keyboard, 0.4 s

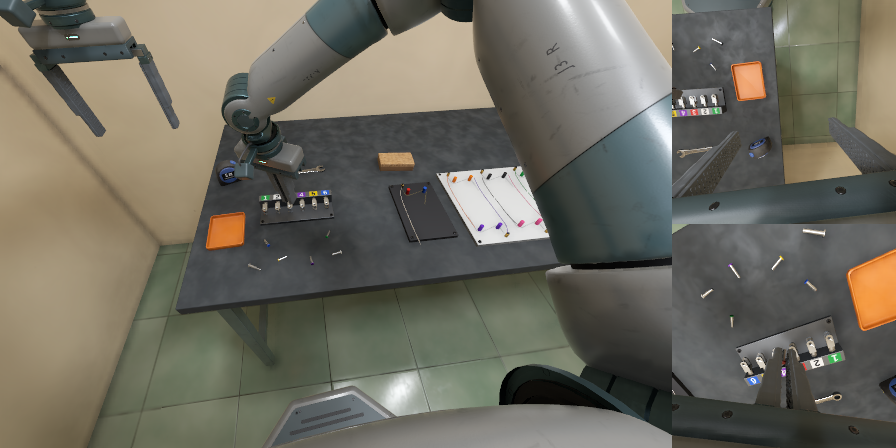R -115 451 463, 10 98 19, -93 2 38, 7. L -395 273 484, 0 100 0, -98 0 -21, 128. Camera 546, 0 77 64, 100 0 0

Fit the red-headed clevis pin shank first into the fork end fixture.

R> a5 f6 w5 i10 q13 l2 x3
